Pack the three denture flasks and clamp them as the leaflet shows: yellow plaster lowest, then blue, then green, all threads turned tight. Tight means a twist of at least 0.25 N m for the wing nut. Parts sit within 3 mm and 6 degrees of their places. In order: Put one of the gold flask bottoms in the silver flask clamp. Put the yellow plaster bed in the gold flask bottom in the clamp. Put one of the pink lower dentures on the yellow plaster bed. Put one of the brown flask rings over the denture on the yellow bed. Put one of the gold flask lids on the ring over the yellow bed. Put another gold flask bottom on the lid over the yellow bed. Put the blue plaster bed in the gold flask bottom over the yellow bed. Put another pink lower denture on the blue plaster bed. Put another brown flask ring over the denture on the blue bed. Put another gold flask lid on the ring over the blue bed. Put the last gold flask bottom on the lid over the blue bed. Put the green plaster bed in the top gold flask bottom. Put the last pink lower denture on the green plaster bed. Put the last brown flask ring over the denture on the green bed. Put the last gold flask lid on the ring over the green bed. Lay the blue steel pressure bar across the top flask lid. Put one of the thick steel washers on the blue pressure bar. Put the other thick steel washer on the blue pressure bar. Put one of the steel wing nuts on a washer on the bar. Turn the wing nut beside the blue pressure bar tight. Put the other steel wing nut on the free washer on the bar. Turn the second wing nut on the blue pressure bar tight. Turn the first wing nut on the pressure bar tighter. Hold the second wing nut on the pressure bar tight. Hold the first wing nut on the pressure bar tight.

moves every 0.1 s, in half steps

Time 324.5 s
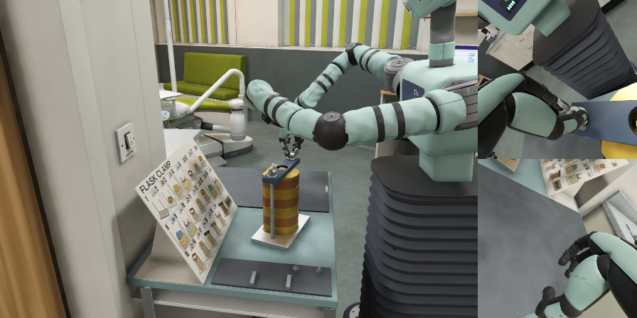C520 R548626625500600500418500443021t513516591i514563591m506536563e620537658 L536596532500600500403500475021t534474602i514440605m503442605e554564471

hold
L498500499500492500500t484504503
L498500496500476500500t484506503i503501500m500499501
L500500493500468500500t484508502i502498500m500496500
L501500491500466500500t485510502i502496500m500494500
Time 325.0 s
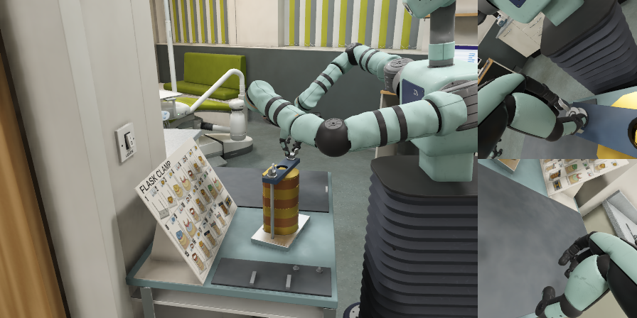C520 R548627625500600500418500443021t513516591i514563591m506536563e620537658 L536596531500600500409500459024t530477603i516440605m503441605e555567467

L501500491501466498500t487510501
L501500491501462498500t487507501i501499500m500499500
L501500494500440500500t488508500i501497500m500498500
L503494495500422500500t487505499e520538449
L505476496503446499500t488505499i500498500
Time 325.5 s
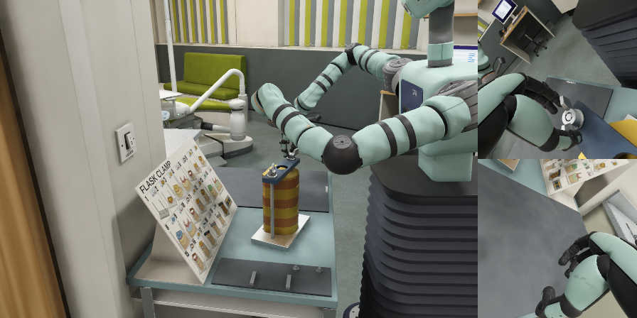C520 R548627625500600500418500443021t513516591i514563591m506536563e620537658 L536596530500600499441499419039t513487604i518435605m503436605e558574455

L504460493503482499500t496500500
L502454480500496500500t503498500i500501500
L500454461500494500500t505497501
L499456433500484500500t504498500
L501458410501474498500
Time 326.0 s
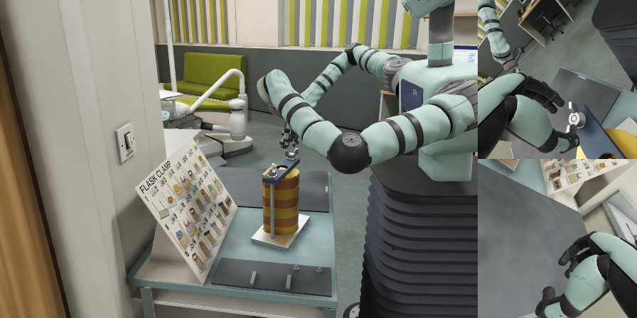C520 R548627625500600500418500443021t513516591i514563591m506536563e620537658 L536584521499600500454500411039t511487604i518436605m503435605e559569445

L501464397501468498500
L501468394500468500500
L500470396498468499500e547484418
L500472396499468497500
L498474395499468497500
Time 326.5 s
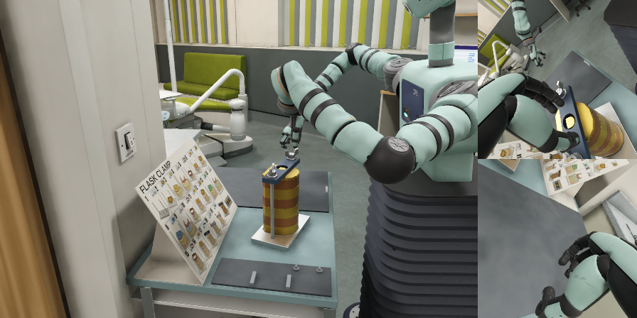C520 R548627625500600500418500443021t513516591i514563591m506536563e620537658 L535576493500600501483501401038t512486604i518436605m503435605e571564421

L498474395498468499500
L499484393500468500500
L499498393500470500500
L499510398498476499500e562496457
L499520409498484499500
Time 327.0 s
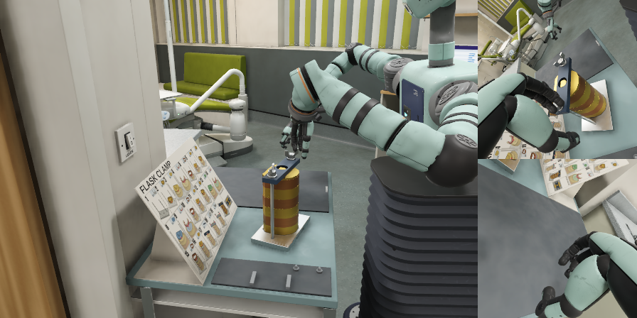C520 R548627625500600500418500443021t513516591i514563591m506536563e620537658 L534574464500600501512501401038t512486604i518436605m503435605e590559404

L498528435498492499500
L500528463
L502516485
hold
L503498499
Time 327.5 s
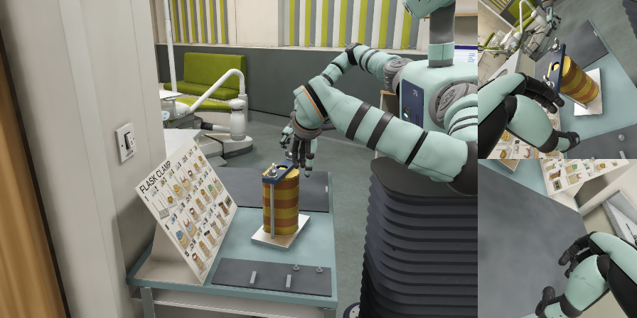C520 R548627625500600500418500443021t513516591i514563591m506536563e620537658 L534580455500600500515500401038t512486604i518436605m503435605e596560401

hold
hold
hold
hold
hold
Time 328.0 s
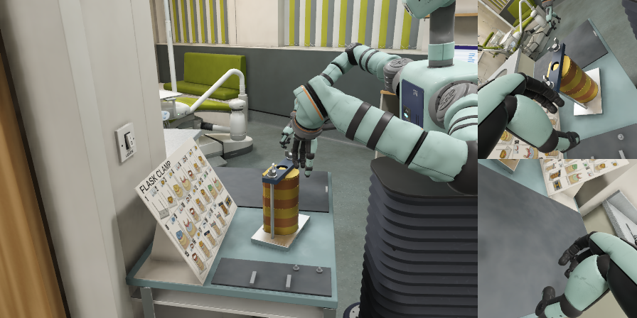C520 R548627625500600500418500443021t513516591i514563591m506536563e620537658 L534580454500600500515500401038t512486604i518436605m503435605e596560401

hold
hold
hold
hold
hold
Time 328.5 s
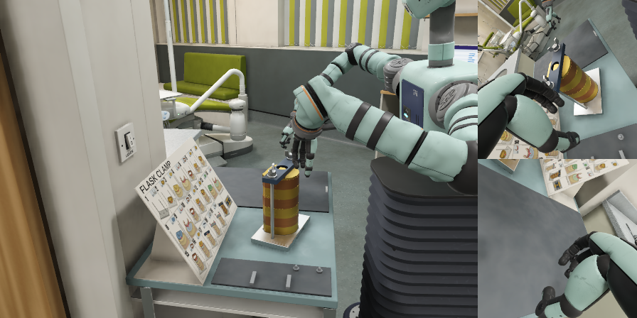C520 R548627625500600500418500443021t513516591i514563591m506536563e620537658 L534580454500600500515500401038t512486604i518436605m503435605e596560401

done
